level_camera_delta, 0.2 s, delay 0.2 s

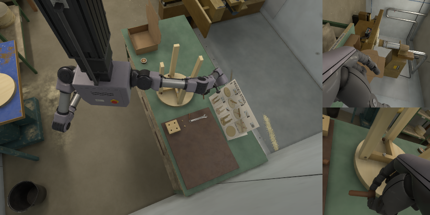R 432 1394 744, 9 99 -10, -97 11 23, 3, tips 14 34 124, 22 60 125, 5 45 63, -12 43 56, -28 40 51. L -371 1232 851, 69 -61 39, 12 -43 -89, 40, tips 15 -9 125, 24 -84 126, 5 -43 74, -11 -40 66, -27 -37 59. Base. Camera 2409, 5 92 40, 100 -5 0

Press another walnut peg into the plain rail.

R506498509503501497497t503507498i499494498m500500501r500500500l500500500 L500500500500500500501t500500500i500500500m500500500r500500499l500500500 B500500500
